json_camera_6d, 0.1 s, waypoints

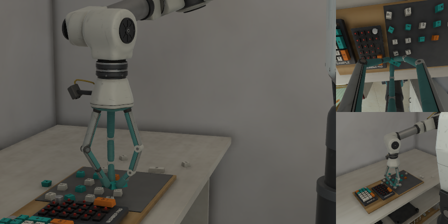R -109 134 1036, -2 98 19, 78 -10 62, 13, tips 0 -11 199, 11 6 199, -13 7 200. Base. Camera 399, 1 -98 -20
{"arm": {"position": [-0.109, 0.134, 1.036], "rotation": [-0.626, -0.157, 0.764, 0.779, -0.105, 0.618], "gripper": 0.013, "thumb": [0.000, -0.011, 0.199], "index": [0.011, 0.006, 0.199], "middle": [-0.013, 0.007, 0.200]}, "base": [0.000, 0.000, 0.000]}

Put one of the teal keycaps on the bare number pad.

{"arm": {"position": [-0.148, 0.137, 1.021], "rotation": [0.017, -0.168, 0.986, 0.999, 0.045, -0.010], "gripper": 0.000, "thumb": [0.000, -0.008, 0.198], "index": [0.003, 0.003, 0.197], "middle": [-0.006, 0.004, 0.197]}, "base": [0.000, -0.001, 0.000]}
